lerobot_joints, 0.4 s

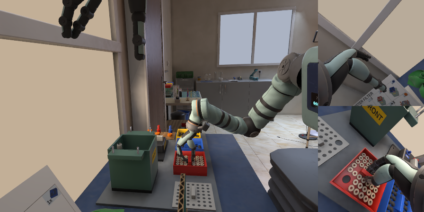R joints 21 29 -16 117 70 -123 78, 426 -198 43, -28 9 -96, 96 0 -28, 9, tips 13 28 104, 20 50 105, 5 50 105. L joints 130 85 -98 114 -127 71 -135, 537 240 444, 34 0 -94, -94 0 -34, 81, tips 13 10 103, 18 -89 104, 3 -90 105. Torso joints 257. Base. Camera 426 501 413, 15 -96 -22, -99 -15 -4
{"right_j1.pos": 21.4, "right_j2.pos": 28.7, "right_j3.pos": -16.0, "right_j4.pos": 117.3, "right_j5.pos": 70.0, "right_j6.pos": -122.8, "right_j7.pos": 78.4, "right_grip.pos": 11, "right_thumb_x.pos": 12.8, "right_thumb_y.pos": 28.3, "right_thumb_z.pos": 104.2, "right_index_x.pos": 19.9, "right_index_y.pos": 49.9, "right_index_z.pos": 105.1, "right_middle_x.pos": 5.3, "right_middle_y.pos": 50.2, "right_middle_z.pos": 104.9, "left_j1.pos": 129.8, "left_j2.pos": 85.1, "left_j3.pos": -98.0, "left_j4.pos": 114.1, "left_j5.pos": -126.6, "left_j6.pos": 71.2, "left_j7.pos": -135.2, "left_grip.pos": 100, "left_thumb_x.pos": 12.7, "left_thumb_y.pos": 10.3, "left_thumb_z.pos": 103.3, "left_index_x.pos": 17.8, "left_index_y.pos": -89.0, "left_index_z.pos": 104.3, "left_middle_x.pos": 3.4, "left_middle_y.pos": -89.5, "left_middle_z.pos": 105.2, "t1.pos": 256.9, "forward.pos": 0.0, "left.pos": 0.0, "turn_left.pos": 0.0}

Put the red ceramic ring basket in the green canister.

{"right_j1.pos": 27.2, "right_j2.pos": 31.2, "right_j3.pos": -14.4, "right_j4.pos": 121.6, "right_j5.pos": 84.5, "right_j6.pos": -136.6, "right_j7.pos": 92.1, "right_grip.pos": 0, "right_thumb_x.pos": 13.8, "right_thumb_y.pos": 38.2, "right_thumb_z.pos": 100.7, "right_index_x.pos": 18.9, "right_index_y.pos": 44.7, "right_index_z.pos": 103.2, "right_middle_x.pos": 4.9, "right_middle_y.pos": 44.8, "right_middle_z.pos": 103.0, "left_j1.pos": 129.9, "left_j2.pos": 85.1, "left_j3.pos": -98.0, "left_j4.pos": 114.1, "left_j5.pos": -126.6, "left_j6.pos": 71.3, "left_j7.pos": -135.3, "left_grip.pos": 100, "left_thumb_x.pos": 12.7, "left_thumb_y.pos": 10.3, "left_thumb_z.pos": 103.3, "left_index_x.pos": 17.8, "left_index_y.pos": -89.0, "left_index_z.pos": 104.3, "left_middle_x.pos": 3.4, "left_middle_y.pos": -89.5, "left_middle_z.pos": 105.2, "t1.pos": 256.5, "forward.pos": 0.2, "left.pos": 0.0, "turn_left.pos": 0.0}
